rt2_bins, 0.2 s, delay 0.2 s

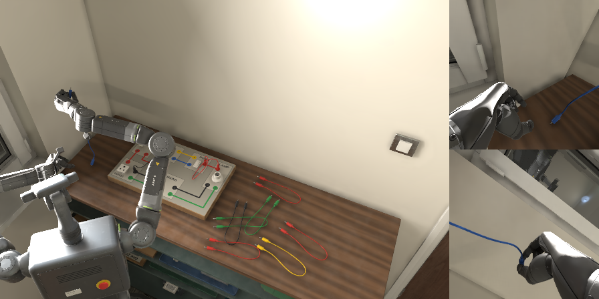R 662 -60 1251, 96 -26 -8, 26 97 -1, 0, tips 15 36 124, 16 57 125, 7 45 63, -10 43 56, -22 41 51. L 592 29 928, 32 -55 -77, -86 -50 0, 18, tips 15 -24 124, 15 -70 125, 6 -43 74, -10 -40 66, -22 -39 60. Base. Camera -786 -246 2364, 64 -22 -74, -30 -95 2

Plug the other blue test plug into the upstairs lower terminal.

0 128 127 128 128 128 128 255 128 128 128 128 128 128 128 128 128 128 128 128 128 128 128 133 116 121 148 150 125 196 128 128 128 128 128 128 128 128 128 128 128 128 128 128 128 128 128 128
